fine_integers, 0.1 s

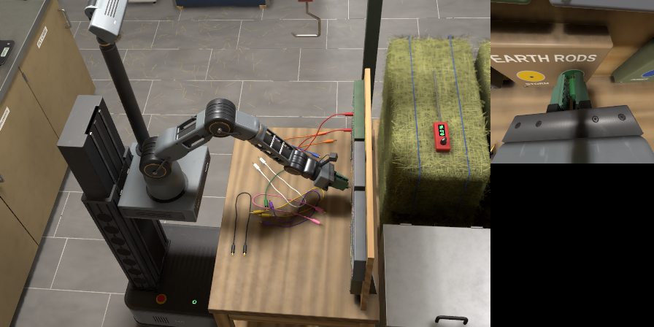R 699 38 106, 88 -9 -46, 4 -97 26, 13. Base. Camera 699 -1162 1812, -17 59 -79, 98 14 -10
69949,3795,10609,25088,2433,15083,1279,0,0,0

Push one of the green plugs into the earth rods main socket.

71341,3884,10777,24879,2519,15423,0,14,0,0
